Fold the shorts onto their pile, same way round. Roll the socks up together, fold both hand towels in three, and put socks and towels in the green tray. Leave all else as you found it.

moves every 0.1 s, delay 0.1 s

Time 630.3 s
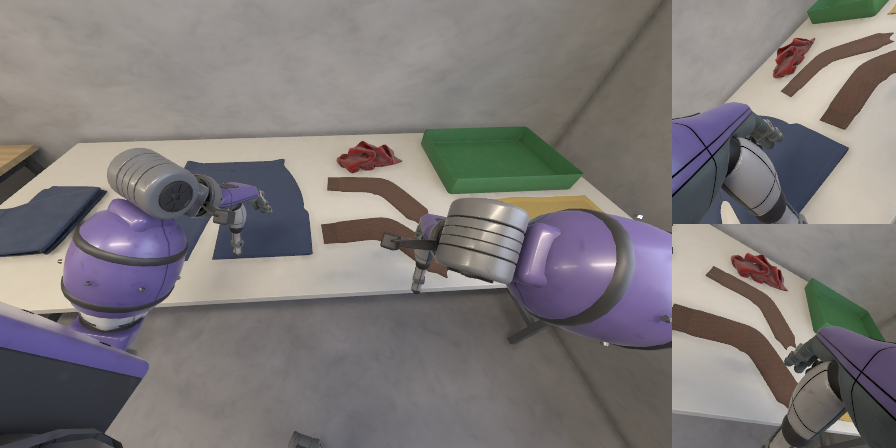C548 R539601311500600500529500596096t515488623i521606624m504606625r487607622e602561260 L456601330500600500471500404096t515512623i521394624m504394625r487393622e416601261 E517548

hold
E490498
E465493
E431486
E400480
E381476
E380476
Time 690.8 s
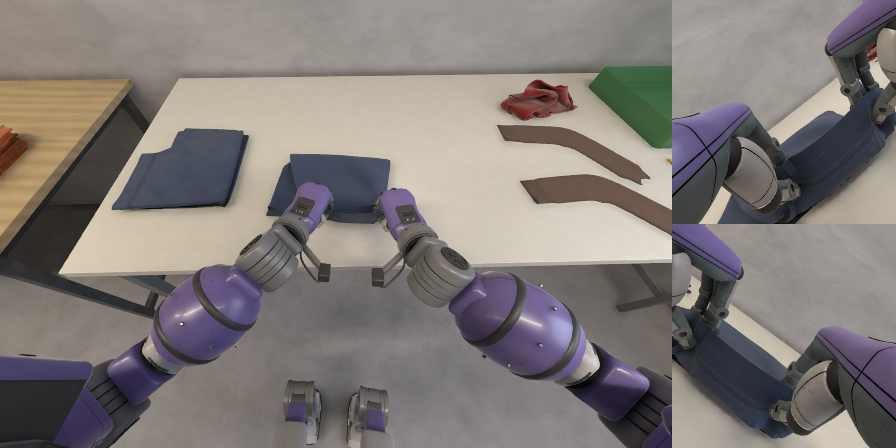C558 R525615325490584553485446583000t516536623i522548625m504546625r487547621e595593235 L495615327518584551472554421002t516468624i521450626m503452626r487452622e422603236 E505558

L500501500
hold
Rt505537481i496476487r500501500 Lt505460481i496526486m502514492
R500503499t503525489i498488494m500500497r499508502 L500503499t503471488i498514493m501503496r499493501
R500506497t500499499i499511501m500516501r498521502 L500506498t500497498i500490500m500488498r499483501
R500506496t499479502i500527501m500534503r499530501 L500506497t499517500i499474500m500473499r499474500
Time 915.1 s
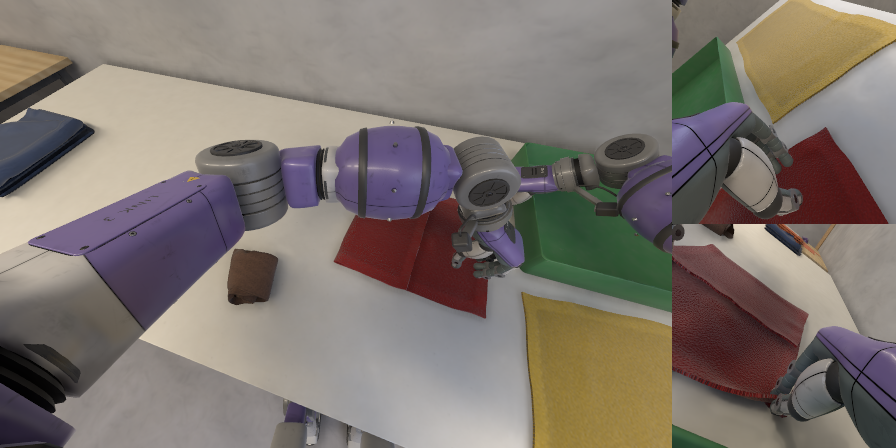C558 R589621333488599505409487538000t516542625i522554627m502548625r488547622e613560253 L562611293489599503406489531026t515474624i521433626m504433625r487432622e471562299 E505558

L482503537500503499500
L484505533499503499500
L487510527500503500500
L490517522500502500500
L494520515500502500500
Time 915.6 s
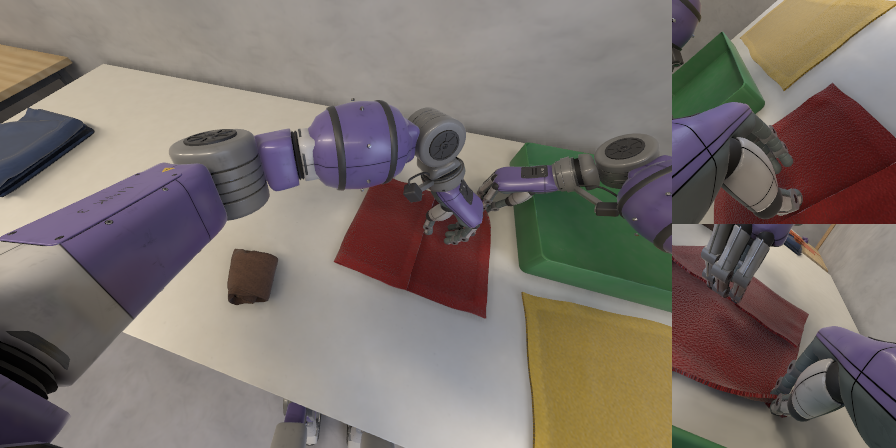C558 R589621333488599505409487538000t516542625i522554627m502548625r488547622e613560253 L553614311492600503407492537026t515474624i521433626m504433625r487432622e465560301 E505558

L498520508
L500513503
L500506501
hold
hold
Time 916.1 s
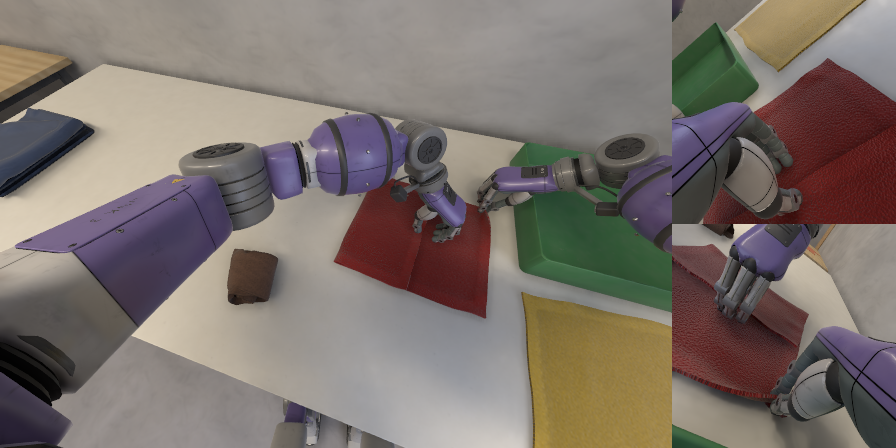C558 R589621333488599505409487538000t516542625i522554627m502548625r488547622e613560253 L552621315492600503408492539026t515474624i521433626m504433625r487432622e466564299 E505558

L498500501t500501500i500498500m500498500r500498500
L496500502500500499500t500508500i500492499m500493500r500493500
L495500502t500516500i500484499m500487500r500488500
L495501502499500499500t500520500i500484500m500487500r500487500
L496501502t500517499i500488500m500490500
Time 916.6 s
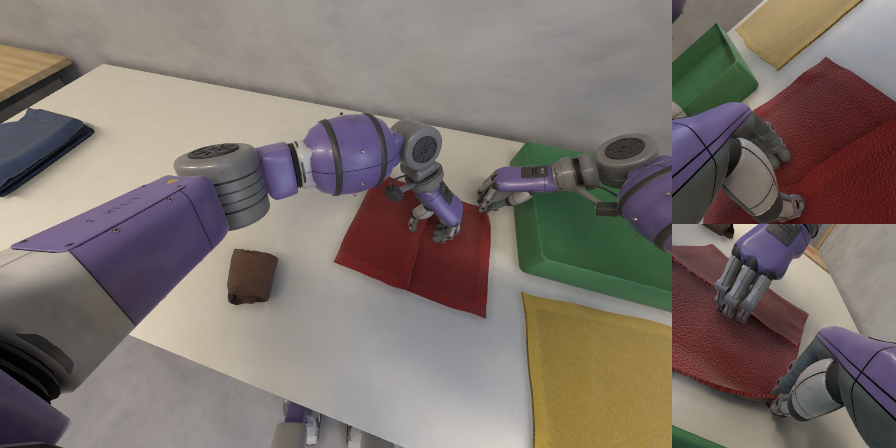C558 R589621333488599505409487538000t516542625i522554627m502548625r488547622e614560253 L550621316493600503408493539051t515487624i521419625m504422625r487421622e464564299 E505558

L496501502500500499500t500509499i500495500m500493500
L496500502500500499500t500501500
L496500502499500499500t500497501i501500500m500499500r500501500
Lt500488500i500506500m500504499r500505500
Lt501479499i500512500m500508499
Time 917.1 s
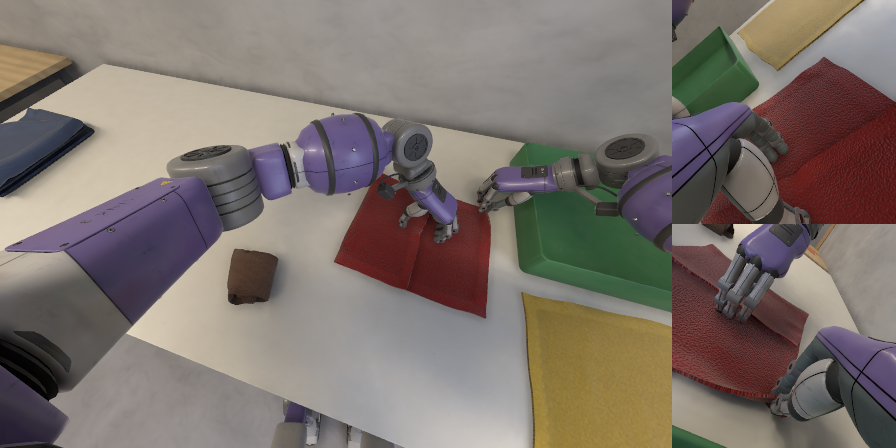C558 R589621333488599505409487538000t516542625i522554627m502548625r488547622e613560253 L548621317495600502408495539063t515493624i521415625m504416625r487417622e462565299 E505558

Lt501475497i499515499m500509499r500504500
Lt501483498m500508500r500506500
Lt500493499i500507499m500508500r500509500
Lt500501500i500504500m500507500r500510500
Lt500503501i500502500r500508500
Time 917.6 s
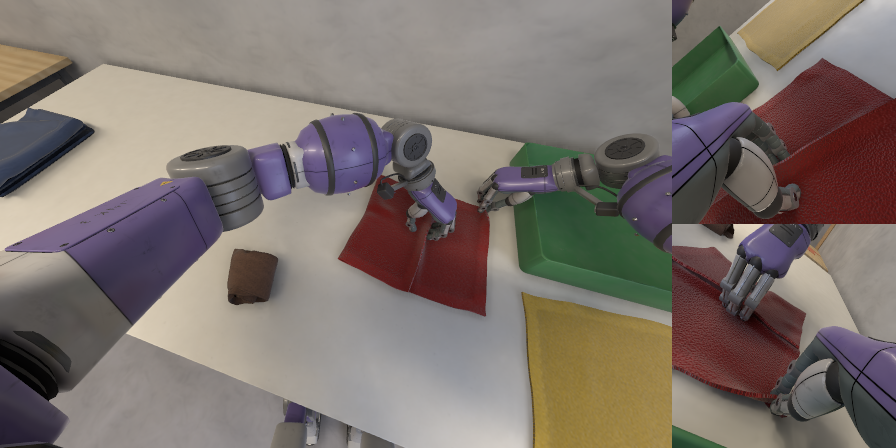C558 R589621333488599505409487538000t516542625i522554627m502548625r488547622e613560253 L548621317495600502408495539025t516470622i521431624m504429624r487428622e462565299 E505558

Lm500503501r500506500
Lt499503501i500500501
Lm500502501r500503500
Lr500503500
Li500501500m500502500
Lr500502499
hold
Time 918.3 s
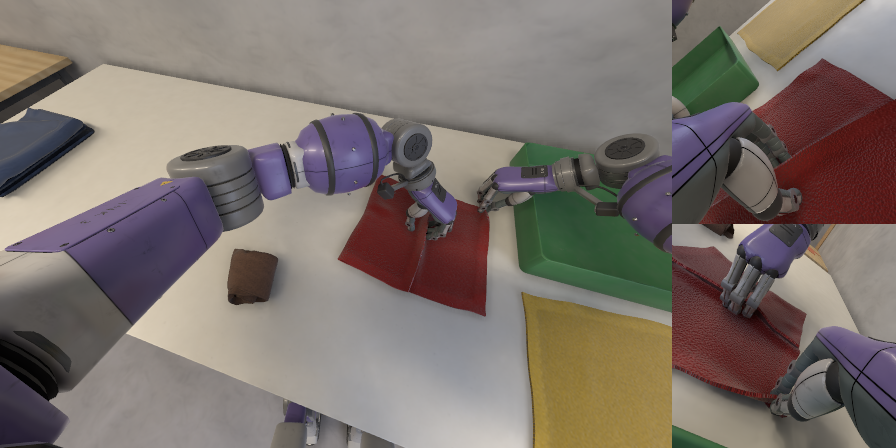C558 R589621333488599505409487538000t516542625i522554627m502548625r488547622e613560253 L548621317495600502408495539025t515474624i521433625m504434625r487438621e462565299 E505558

Lt500501501r500501500
hold
L501498500t500502501i500499500m500499500r500499500
L502495499t500505500i500496500m500495500r500493500
L504492498t500508500i500492500m500490500r500487500
L505491498t500508500i500491500m500490500r500486500
L505490498m500493500
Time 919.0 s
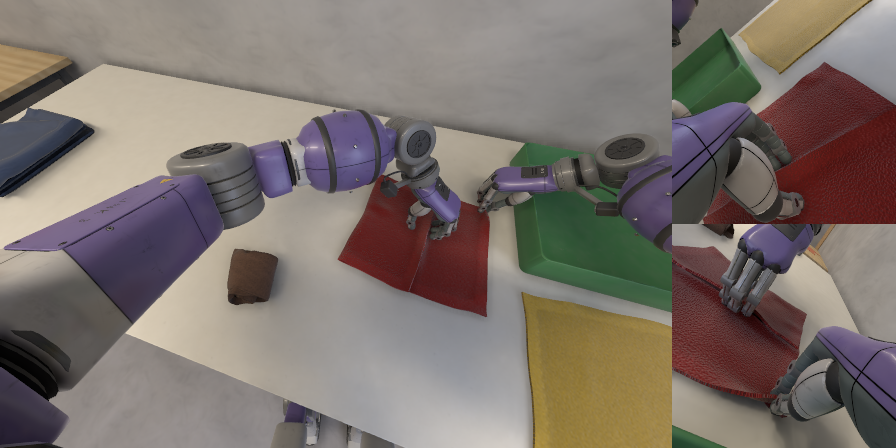C558 R589621333488599505409487538000t516542625i522554627m502548625r488547622e613560253 L549618316495600502408495539040t515481624i521426625m504426625r487427622e463564300 E505558

L504490498
L503493499
L502496499
hold
L500500500
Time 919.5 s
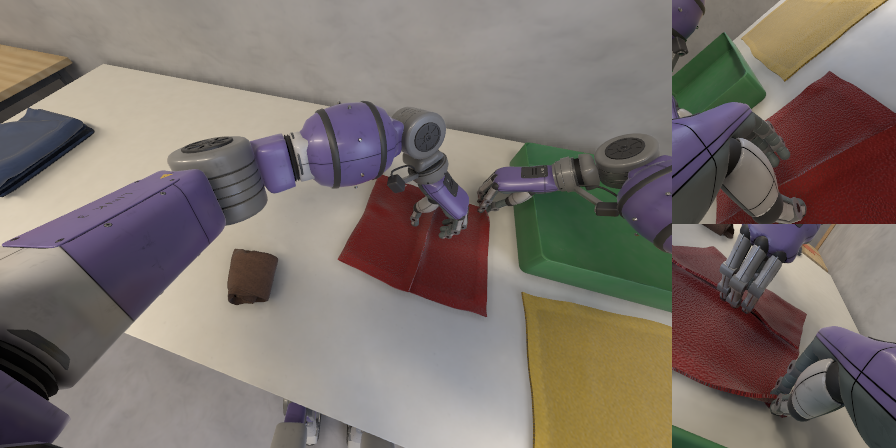C558 R589621333488599505409487538000t516542625i522554627m502548625r488547622e613560253 L551615315495600502408495539046t515484624i521423625m504423625r487422622e464562300 E505558

hold
L502499498e500497501
L507498492e502496501
Re501497501 L512496485501499500500
L516496479
L518495475500499501500e511495500
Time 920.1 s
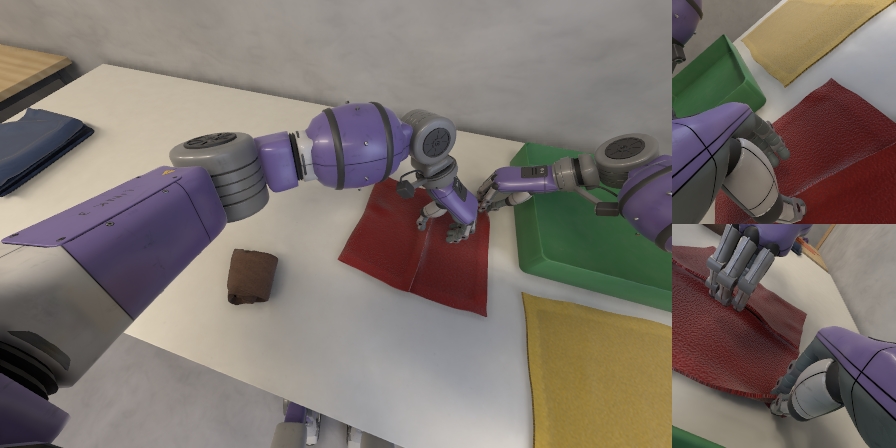C558 R589620333488599505409487538000t516542625i522554627m502548625r488547622e614560253 L554614311495600503408494538046t515484624i521423625m504423625r487422622e465561301 E505558

L519496472500498501500e512490501
L519496471500498500500e513490501
L519498470500498500500
L518499470500497500500
L517499471500497500500e514506493
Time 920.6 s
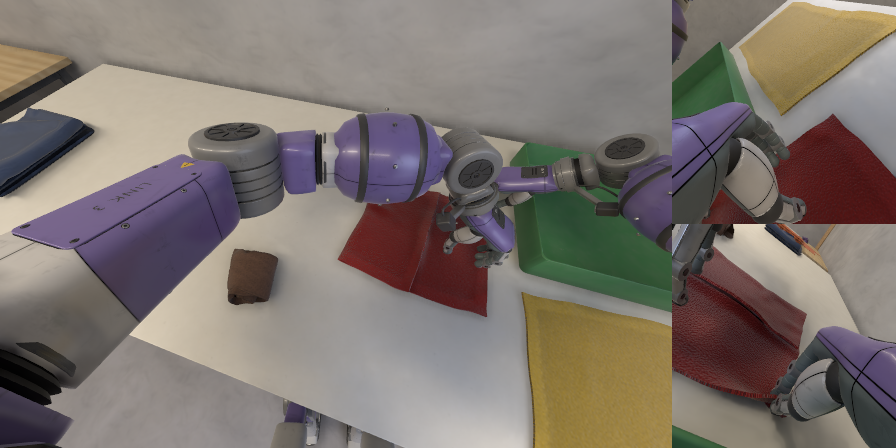C558 R589620333488599505409487538000t516542625i522554627m502548625r488547622e614559253 L564613296494600503406493535046t515484624i521423625m504423625r487422622e472558300 E505558

L516502470500497500500
L516506468500497500500
L513511471500497500500
L510515478
L506518487
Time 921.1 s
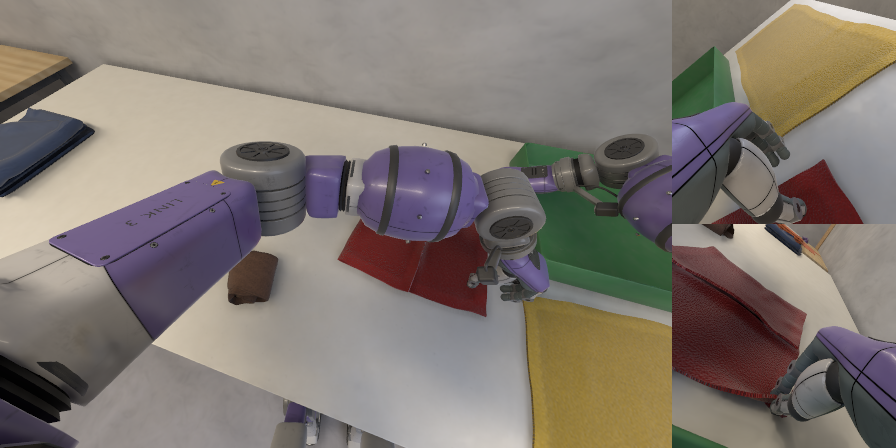C558 R589621333488599505409487538000t516542625i522554627m502548625r488547622e614559253 L572616281493600502405493529046t515484624i521423625m504423625r487422622e479561296 E505558

L503519494e503514492
L501514499e501512494
L500506500
hold
hold
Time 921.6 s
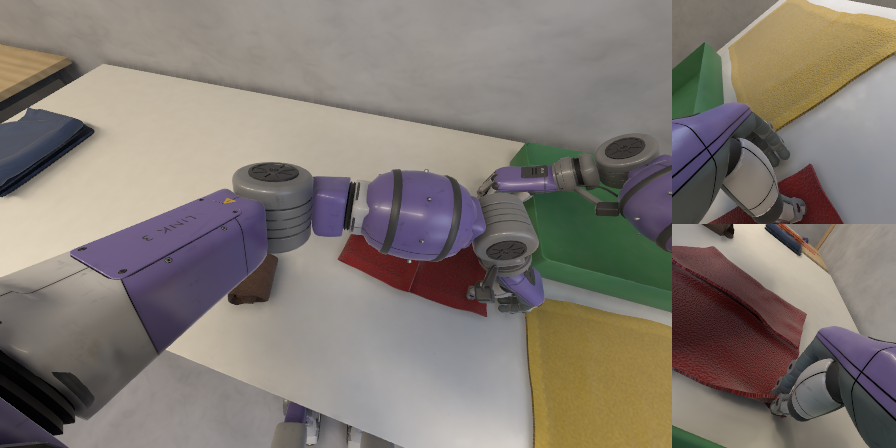C558 R589620333488599505409487538000t516542625i522554627m502548625r488547622e614559253 L573622278493600502405493529046t515484624i521423625m504423625r487422622e481566293 E505558

hold
Lt500494500i500504500m500505500r500505500
L500501500500499499500
Lt500494500i500504500m500505500r500505500
L500501500499500499500t500495500i500504500m500505500r500505500
Lt500496500i500504500m500505500r500505500
L500501501t500496500i500504500m500505500r500505500
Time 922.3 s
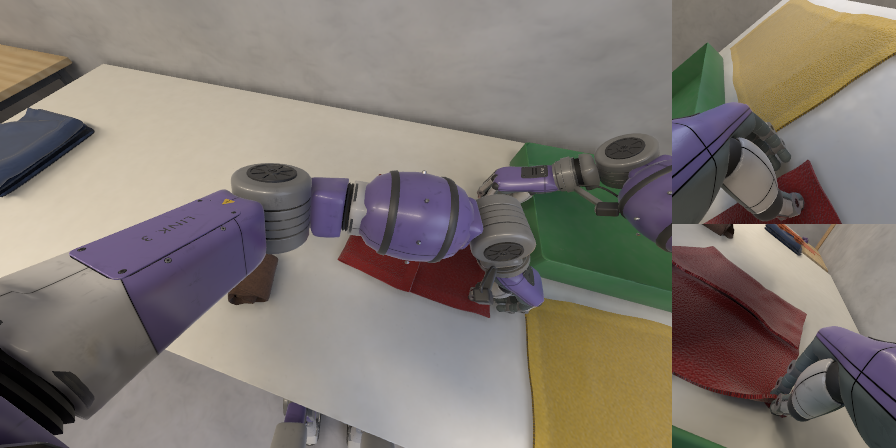C558 R589620333488599505409487538000t516542625i522554627m502548625r488547622e614559253 L573622278495600502404494529035t515478625i521427625m504429625r487428622e480567293 E505558

L500501501500500499500t500495500i500504500m500505500r500505500
Lt500495500i501504500m500505500r500505500
L500501500500500499500t500494500i501504500m500505500r500505500
Lt500494500i500504500m500505500r500505500
Lt500494500i500504501m500505500r500505500
